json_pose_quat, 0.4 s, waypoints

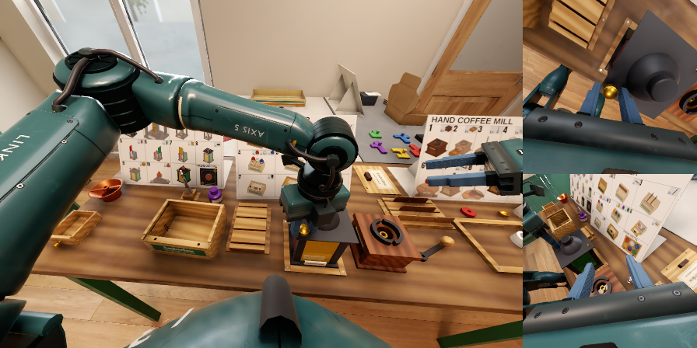R 425 -344 260, 40 74 -55, 88 -47 0, 55. L 328 -71 166, 0 1 -100, 30 -95 -1, 33. Base. Camera 114 6 501, 76 5 -65, 7 -100 0
{"right": {"position": [0.425, -0.344, 0.260], "rotation": [0.243, -0.754, -0.452, -0.410], "gripper": 0.055}, "left": {"position": [0.328, -0.071, 0.166], "rotation": [0.005, -0.988, -0.152, 0.000], "gripper": 0.033}, "base": [0.000, 0.000, 0.000]}

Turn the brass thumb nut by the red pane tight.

{"right": {"position": [0.425, -0.343, 0.260]}, "left": {"rotation": [0.006, -0.860, -0.510, -0.001]}}
